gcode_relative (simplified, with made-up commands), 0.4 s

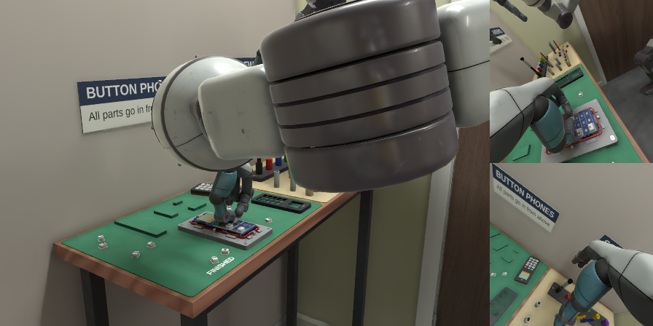R 711 -82 1058, 0 0 -100, 100 0 0, 119, tips 21 -14 152, 30 130 154, 6 130 155. L 657 234 827, 0 0 -100, -1 100 0, 0, tips 24 -44 133, 27 -73 136, 9 -54 89. Camera 254 901 1146, 47 -84 -25, -87 -49 -1

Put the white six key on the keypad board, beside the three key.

T2 G91 G1 X6.9 Y12.3 Z11.4 A0.0 B0.0 C7.4 S1.0
T2 M100 (index) -1.0 -1.5 -0.1
T2 M100 (middle) 0.0 -0.3 1.0
